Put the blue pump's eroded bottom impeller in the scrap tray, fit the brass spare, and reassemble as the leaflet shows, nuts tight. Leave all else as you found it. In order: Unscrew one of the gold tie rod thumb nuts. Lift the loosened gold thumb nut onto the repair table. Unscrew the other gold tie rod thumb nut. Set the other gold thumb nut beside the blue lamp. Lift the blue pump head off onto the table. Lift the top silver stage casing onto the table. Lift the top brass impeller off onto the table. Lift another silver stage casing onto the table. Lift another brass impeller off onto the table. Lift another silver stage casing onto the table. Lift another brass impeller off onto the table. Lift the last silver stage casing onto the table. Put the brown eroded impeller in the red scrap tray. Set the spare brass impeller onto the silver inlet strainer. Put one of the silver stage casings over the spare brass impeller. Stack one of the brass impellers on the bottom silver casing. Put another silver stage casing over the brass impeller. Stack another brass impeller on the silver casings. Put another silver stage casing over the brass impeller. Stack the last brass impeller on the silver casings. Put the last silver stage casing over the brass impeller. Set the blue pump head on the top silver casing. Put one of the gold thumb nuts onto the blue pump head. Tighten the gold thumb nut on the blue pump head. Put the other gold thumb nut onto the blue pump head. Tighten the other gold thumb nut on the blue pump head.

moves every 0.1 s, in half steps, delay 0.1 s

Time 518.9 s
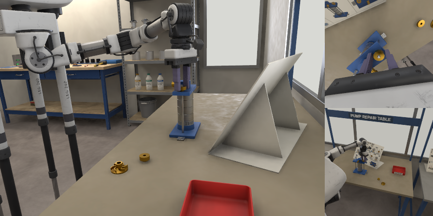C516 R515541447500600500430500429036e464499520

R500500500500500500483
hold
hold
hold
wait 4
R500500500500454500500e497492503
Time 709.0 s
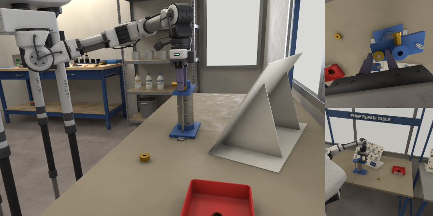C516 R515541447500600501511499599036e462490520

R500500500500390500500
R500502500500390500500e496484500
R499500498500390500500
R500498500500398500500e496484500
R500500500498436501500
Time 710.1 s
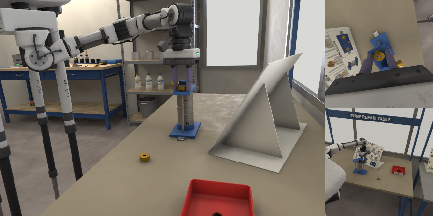C516 R515541447499600500415500553029e461486520

hold
hold
R500500500500508500500
R500500500500544500500e500502500
R500500500500584500500
R500500500499602498500e504514500
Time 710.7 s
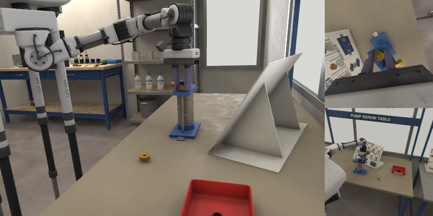C516 R515541447499600500429500571029e461487520

R500500500499606498500
R500500500499606498500e504514500
R500500500499606498500
R500500500499606498500e503512501
R500500500499606498500
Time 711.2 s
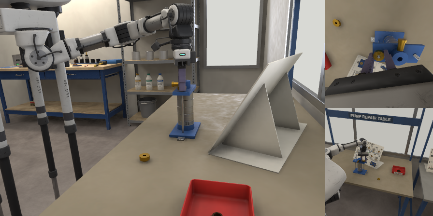C516 R515541447500600500522500598029e462491520

R500500500500606500500e501510502
R500500500500606500500
R500500500499604498500
R500500500499604498500e504510499
R501500502499606498500
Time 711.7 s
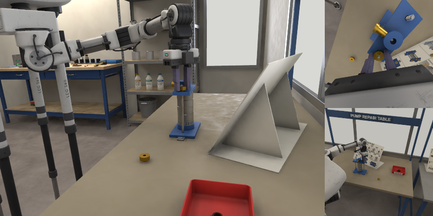C516 R515541447500600500594500535029e463495520

R501500502499606498500e501506502
R501500502501606497500
R500500500501606497500e502508499
R500500500499606498500
R501500502499606498500e501506502
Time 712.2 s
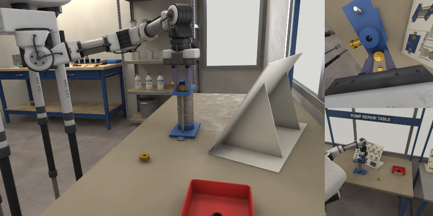C516 R515541447500600500580500440029e464498520

R503500501499606498500
R503500501499606498500e502506499
R502500499499606498500
R500500500499604498500e498506505
R500500500497604499500
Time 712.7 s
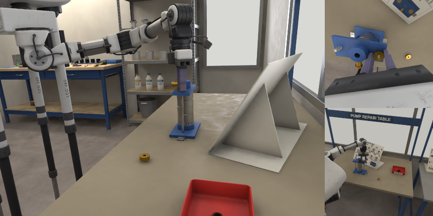C516 R515542447500600500492500400029e464499520

R501500502498598501500e502506499
R503500501500562500500
R502500499498522501500
hold
hold
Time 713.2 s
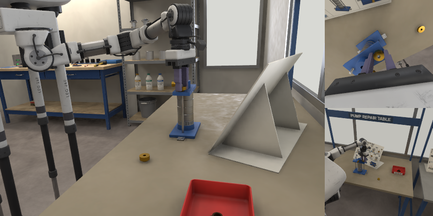C516 R515542447500600500439500421029e464500520

R500500500500500500510
R500500500500500500507
hold
hold
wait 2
R500494500498498501500
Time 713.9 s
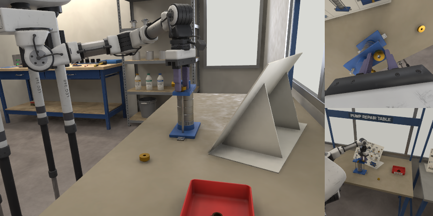C516 R515542447500600500439500421036e464500520

R500468500498496501500
R500438500500490500510e495458493
R495412493502470499500e489424487
R487404483500448500500e490420478
R470426458500438500500e493440470
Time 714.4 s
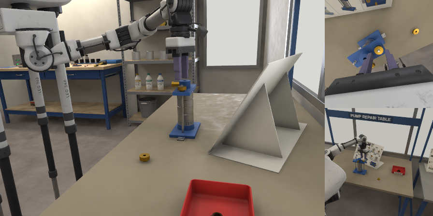C516 R515527446500600500453500412037e462487517

R452458433500436500500e499462464
R442490419500436500500e506478459
R440512413501436502500e506488459
R441532415501432502500e508494459
R443548421498428501500e513512461
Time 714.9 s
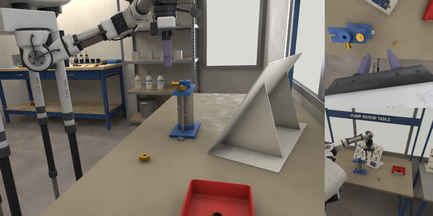C516 R500521427500600500512500401046e464481506

R448564430498426501500
R456576438500424500500
R464586447500424500500e510520469
R471594457498426501500e510526475
R477600468498430501500e511534479
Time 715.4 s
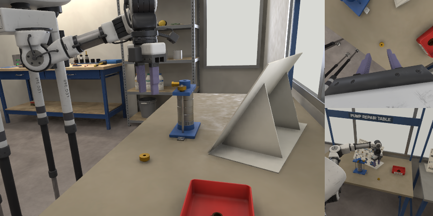C516 R488541410501600500574500433046e467487497

R483604477500434500500e511540483
R487606483500438500500e510542486
R494604489498440501500e508542488
R496588495498452501500e507536489
R497566497500466500500e504530494
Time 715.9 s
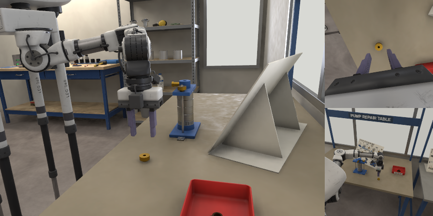C516 R484569405500600500599500486046e469498493

R499534498500482500500e502516495
R502510499500494500500
hold
hold
hold
R501512502
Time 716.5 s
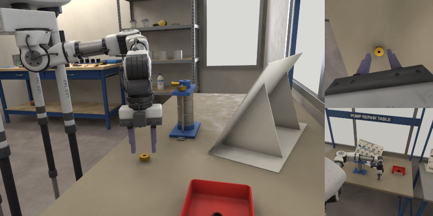C516 R484576404500600500600500497046e470500492

R501522502
R501528502
R501528502
R500518500
hold
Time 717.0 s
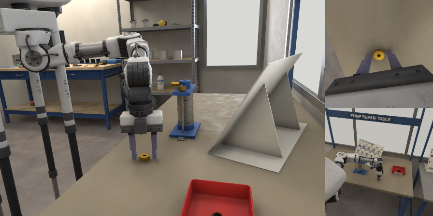C516 R484582405500600501600500497046e470504492

hold
R500498500500500500473
hold
R500500500
hold
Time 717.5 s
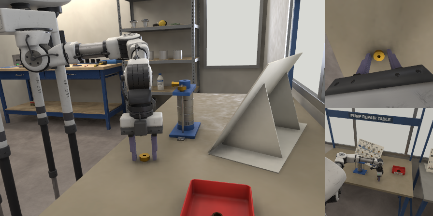C516 R484582405500600500600500497037e470504492

hold
hold
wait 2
R501472502500484500500
R501440502500466500500
R505420507500444500500e493452511
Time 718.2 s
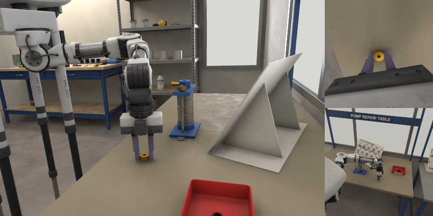C516 R484578405500600500600500506028e470501493

R507412512500426500500e490442514
R509412518500418500500e489446517
R513420523501416502500e487450522
R518428532499416503500e486452525
R520432537500416500500e483454530
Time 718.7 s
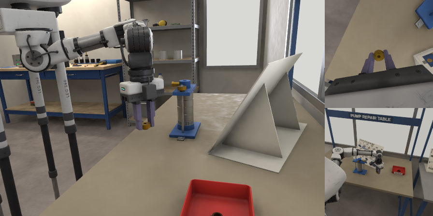C516 R487555409500600500571500570028e466486498

R522438541500416500500e487468533
R526446546501416502500e490486536
R529452551501416502500e488486536
R531456555500416500500e489498540
R532458558500416500500e488498543
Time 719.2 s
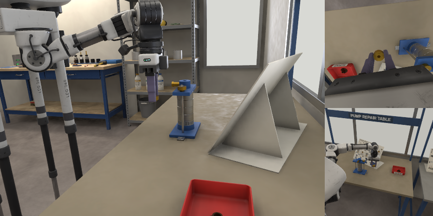C516 R494540422500600500499500600028e463481509

R534464564501416502500e483484540
R538468567500416500500e486494542
R539474571500416500500e487504541
R542480574500416500500e484496538
R544480578500416500500e479482535
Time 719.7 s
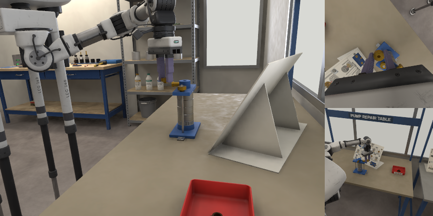C516 R504531440500600500428500569028e459480520

R544484580500416500500e478482534
R546488583500416500500e479484531
R549492586500418500500e481488528
R548494585500422500500e483490523
R539496571500434500500e489494517
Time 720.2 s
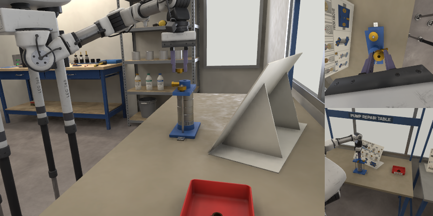C516 R517528462500600500400500497028e454476528

R528498552500452500500e493496511
R515500529502474499500
R506500511
R500500500500500500500
R499500498
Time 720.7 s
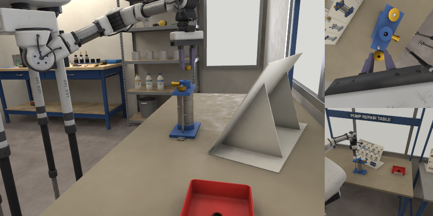C516 R523527472500600500406500467028e453476530

R500502500500498500500e499510498
R500516500500492500500e500512500
R499528498500484500500
R500534500500482500500
R500536500500484500500
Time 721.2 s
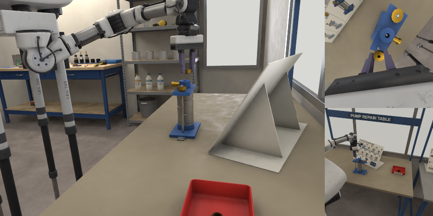C516 R522533472500600500409500458028e453478530

R500530500
R500526500
R500524500
R500522500
R500514500
